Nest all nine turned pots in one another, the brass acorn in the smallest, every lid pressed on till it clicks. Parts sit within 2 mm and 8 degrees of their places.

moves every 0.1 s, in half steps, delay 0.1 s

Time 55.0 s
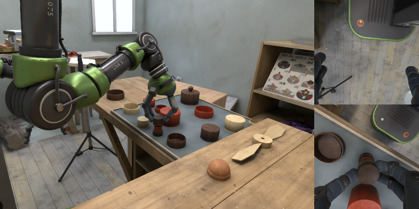C522 R505583421497600501404497529026t500479644i512522646m488522646e444545356 L387626458500600500422500438126t500575645i512426647m488426647e342530421

R500510500
R500508500
R500508500
R500510500
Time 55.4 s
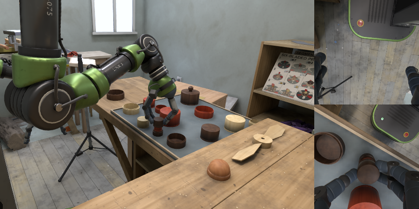C522 R505584421497600501404496529026t500479644i512522646m488522646e443545355 L387626458500600500422500438126t500575645i512426647m488426647e342530421

R500510500
hold
hold
R498500499
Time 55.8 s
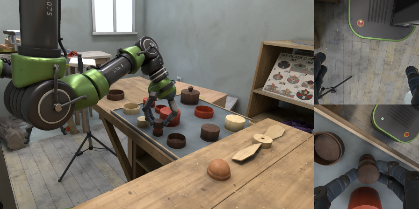C522 R505586421497600501404496529026t500479644i512522646m488522646e443545355 L387626458500600500422500438126t500575645i512426647m488426647e342530421

hold
Rt500520493i500480493m500480493
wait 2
R500512500t500527488i500477490m500476490
R500522500t500529487i500476490m500476490
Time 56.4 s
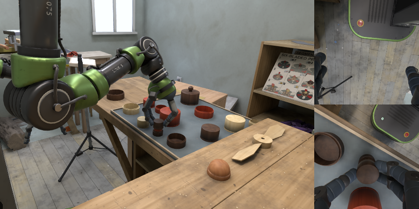C522 R505586421497600501404496529026t500478645i512521646m488521646e443545355 L387626458500600500422500438126t500575645i512426647m488426647e342530421

R500526500i500475489m500475489
R500522500
R500518500502500501500
R499520497
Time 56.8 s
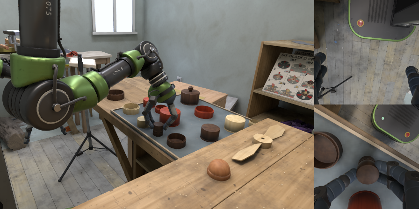C522 R505589421497600502404497528025t500478644i512521646m488521646e443545355 L387626458500600500422500438126t500575645i512426647m488426647e342530421

hold
R501518498
Rt500530485i500477491m500476491
hold
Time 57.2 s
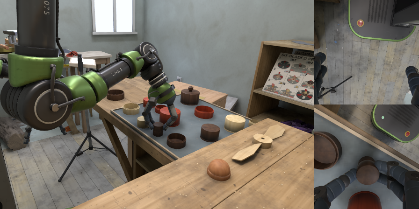C522 R505590421497600503404496528025t500479644i512521645m488521646e443544354 L387626458500600500422500438126t500575645i512426647m488426647e342530421

hold
R501488498t500527488i500478492m500477492
R506460501t500526488m500478492
R528436506t500525489i500479493m500479492
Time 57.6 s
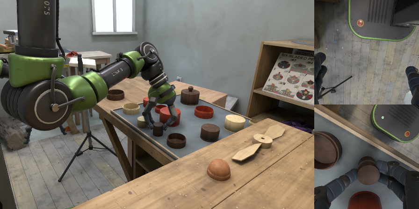C522 R505589421496600502404496528025t500480644i512522646m488522646e443545355 L387626458500600500422500438126t500575645i512426647m488426647e342530421

R553426514t500524490i500479493m500479492
R583436521t500523490i500480493
R605452525m500480493
R619470529
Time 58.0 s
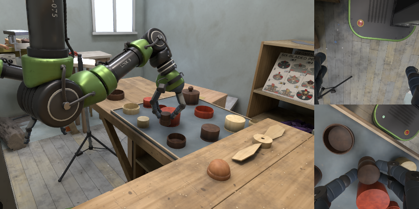C522 R513578423496600502404496528026t500480644i512522646m488522646e447546362 L387626458500600500422500438126t500575645i512426647m488426647e342530421

R627482531t500522491
R627492531
R627494531
R627496531i500481493
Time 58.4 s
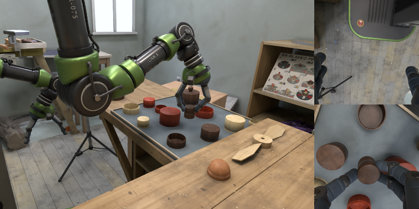C522 R535574429495600502404495528026t500480644i512522646m488522646e461545377 L387626458500600500422500438126t500575645i512426647m488426647e342530421

R627498531
R625498530
R625498530
R626498533
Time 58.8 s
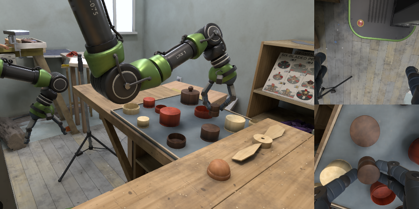C522 R558574434495600502404495528026t500480644i512522646m488522646e477541388 L387626458500600500422500438126t500575645i512426647m488426647e342530421

R626498533
R626502533
R622506531
R609516527
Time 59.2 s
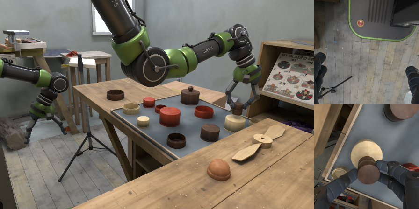C522 R580574440495600502404495528026t500480644i512522646m488522646e495531397 L387626458500600500422500438126t500575645i512426647m488426647e342530421

R589526522
R559534515
R532532508
R511522505
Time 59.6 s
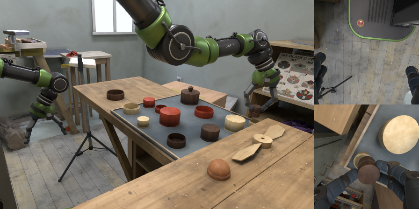C522 R598578444495600502404495528026t500480644i512522646m488522646e509518403 L387626458500600500422500438126t500575645i512426647m488426647e342530421

R501510503
hold
hold
hold
